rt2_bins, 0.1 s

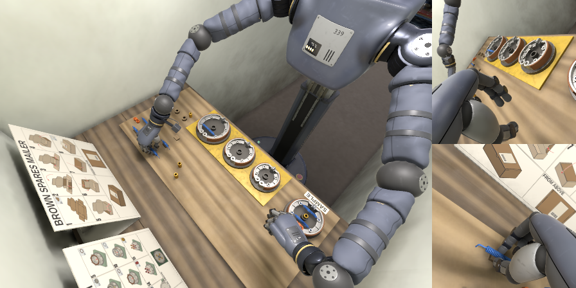R 679 -273 33, 0 0 -100, 100 0 0, 0, tips 15 37 124, 16 58 125, 6 44 74, -10 40 65, -21 39 59. L 565 272 144, 1 -24 -97, 44 87 -21, 31, tips 15 -24 124, 24 -70 125, 7 -70 126, -10 -40 66, -22 -39 60. Base. Camera 806 239 800, -39 -40 -83, -75 66 3

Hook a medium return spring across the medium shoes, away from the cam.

0 128 128 135 128 128 128 255 128 128 128 128 128 128 128 128 128 128 128 128 128 128 128 128 128 128 128 128 128 172 128 128 128 128 128 128 128 128 128 128 128 128 128 128 128 128 128 128
